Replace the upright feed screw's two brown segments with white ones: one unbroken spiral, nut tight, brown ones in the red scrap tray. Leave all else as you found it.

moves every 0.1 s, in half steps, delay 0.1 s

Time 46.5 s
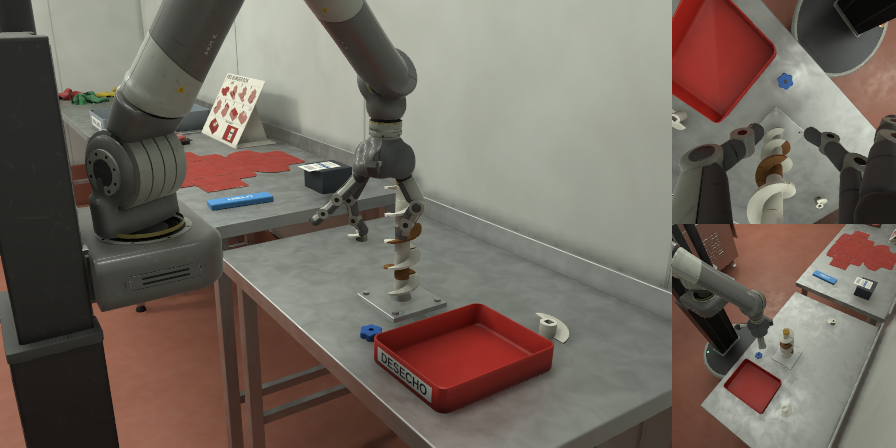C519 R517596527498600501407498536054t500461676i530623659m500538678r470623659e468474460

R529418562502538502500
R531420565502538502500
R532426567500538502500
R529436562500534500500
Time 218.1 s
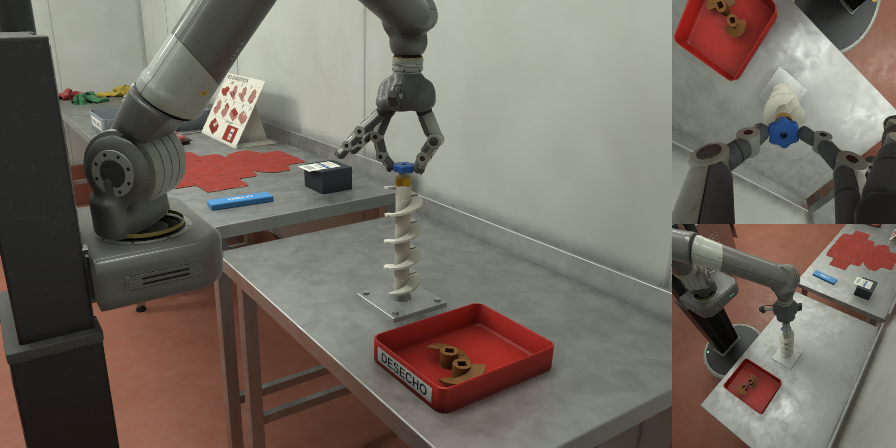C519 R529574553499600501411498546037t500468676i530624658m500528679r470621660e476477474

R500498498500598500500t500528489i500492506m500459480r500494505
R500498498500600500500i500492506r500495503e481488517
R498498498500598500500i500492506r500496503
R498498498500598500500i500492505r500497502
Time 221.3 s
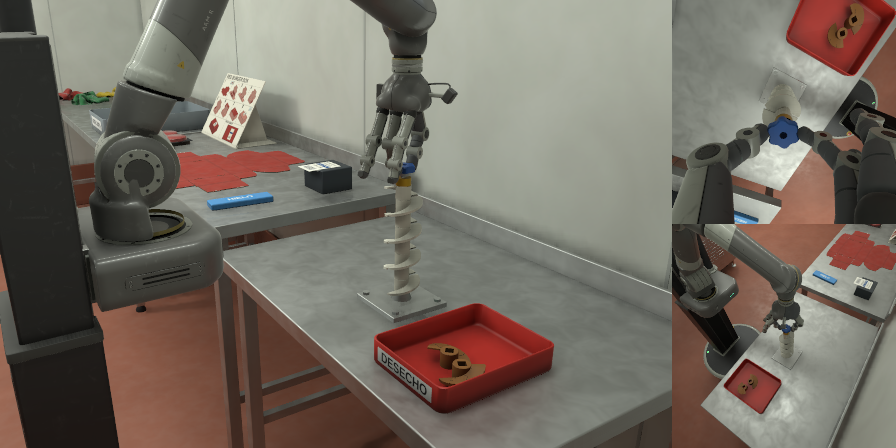C519 R529574553499600499444498417038t500468676i530595676m500529678r470603674e458468497

R498500500500440500500t500495500i500505497m500507500r500505497
R500500500500422500500t500493500i500516491m500508500r500513491
R500500500500406500500t500495500i500517491m500506500r500518487e511502484
R500500500500400500500t500498500i500521487m500502500r500513491
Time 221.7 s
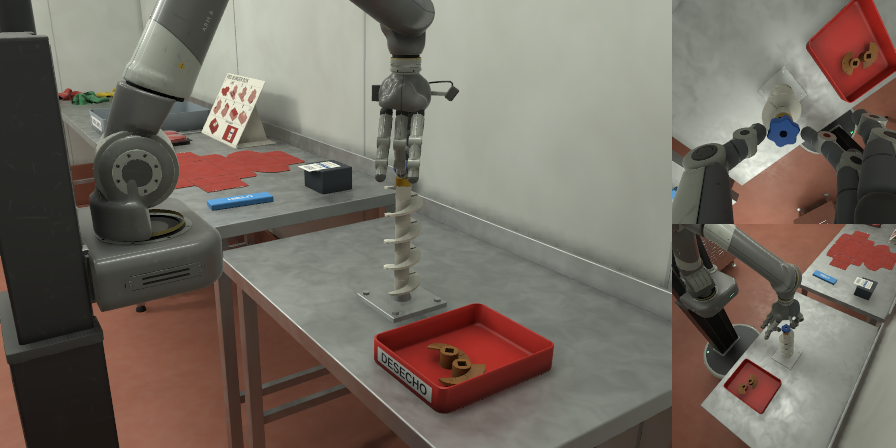C519 R529574553500600498487498401049t500463676i530600673m500535678r470605672e458468495

R500500498500400502500i500515489r500510493
R500500500500400502500i500511491r500505496
R500500500502402500500i500506495r500505495
R500500500502402500500r500505496
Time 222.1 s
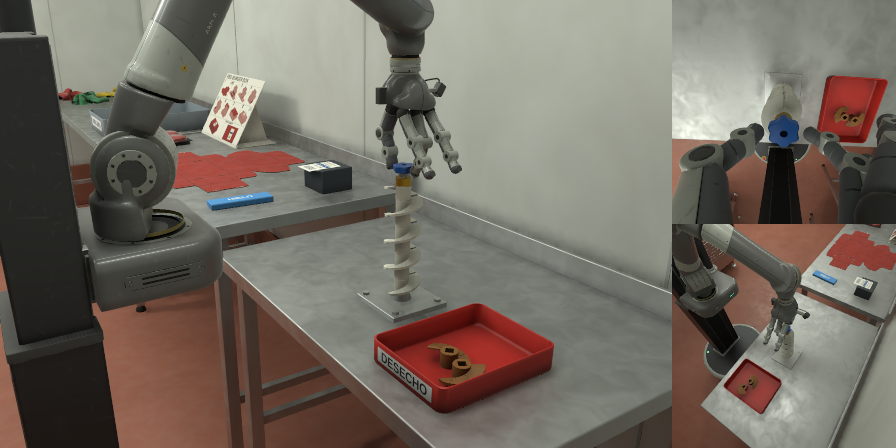C519 R529574553501600498560498420053t500461676i530621660m500537678r470616664e460469492

R500500500500400500500i500502499r500506495e511504482
R500500500500400500500
R500500498500400500500r500505496
R498498500500400500500r500505496
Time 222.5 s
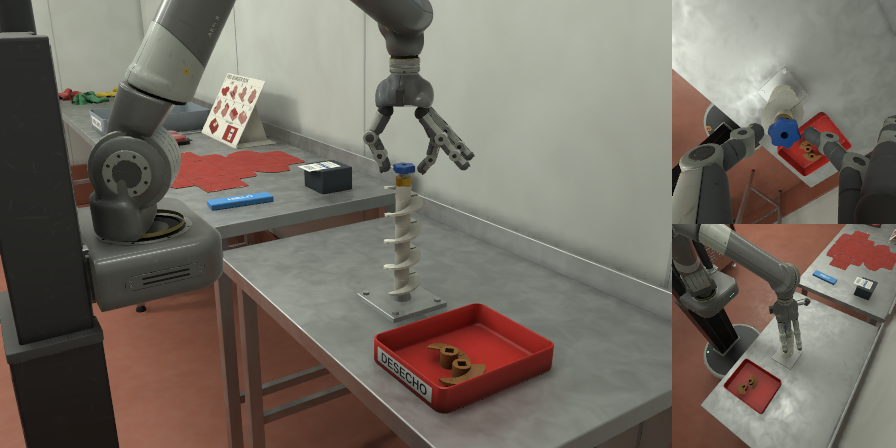C519 R529574553501600500599499486053t500461676i530625657m500537678r470620661e462469488

R500500500500402500500i500502498
R500500500500402502500e518508481
R500500500500400502500r500502498
R502500498500400500500
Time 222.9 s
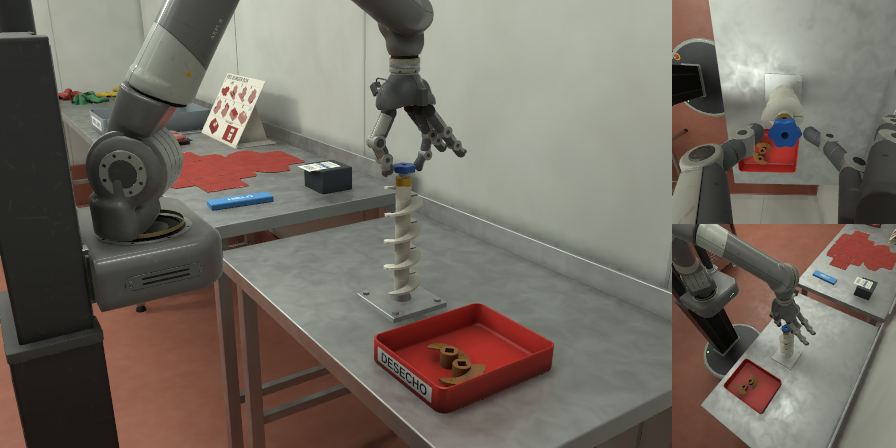C519 R529574553501600501581499559053t500461676i530623659m500537678r470623659e465470485

R500500500500400500500
R500500500500400500500e520510477
R500500498500400500500r500503497
R500500498500402500500
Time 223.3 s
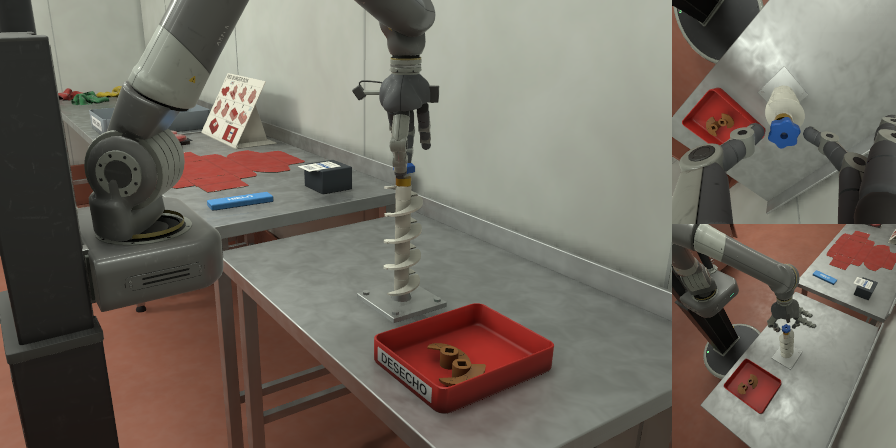C519 R529574553500600501515499599053t500461676i530623659m500537678r470623659e469472481

R500500502500402500500
R500500502500400500500e524518480
R502500498500400500500
R500500498500400500500
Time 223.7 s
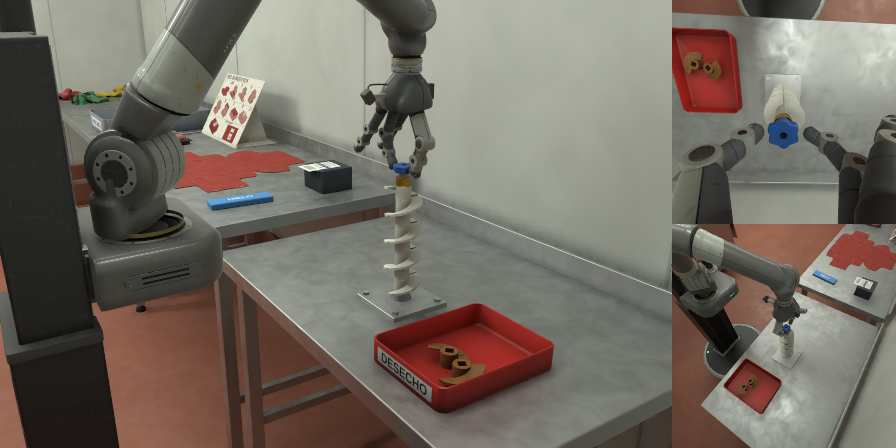C519 R529574553499600501441499581053t500461676i530623659m500537678r470622659e473475476

R498500502500400500500
R500500502500402500500e523518484
R502500500500408500500
R502500498500444500500
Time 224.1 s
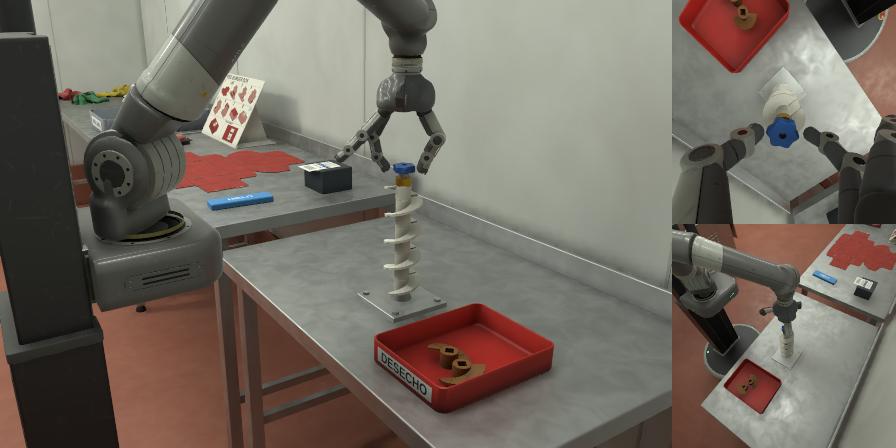C519 R529574553499600500401499517053t500461676i530623659m500537678r470622659e478479472

R500500500
R498500502500498500500
hold
hold
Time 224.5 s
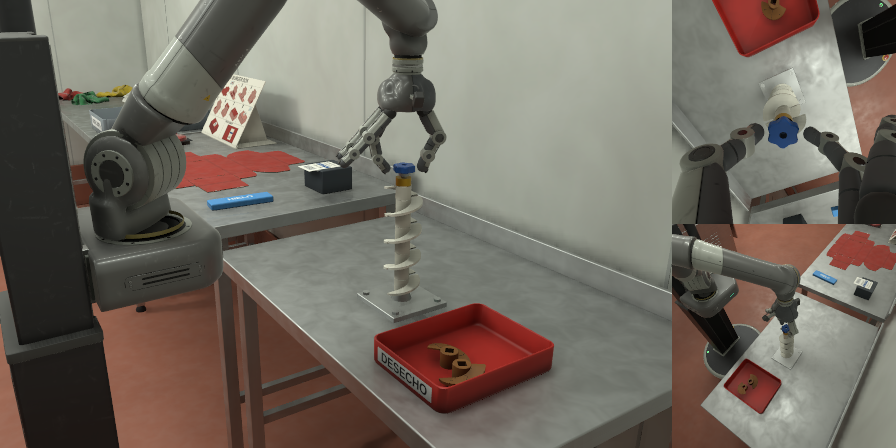C519 R529574553499600500400499491053t500461676i530623659m500537678r470622659e480480471

R500500500500506500500t500504500i500502498m500495500r500502498
R500500500500510500500t500512500m500487500
R500500500500516500500t500512500m500487500
R500500498498526500500t500512500m500488499
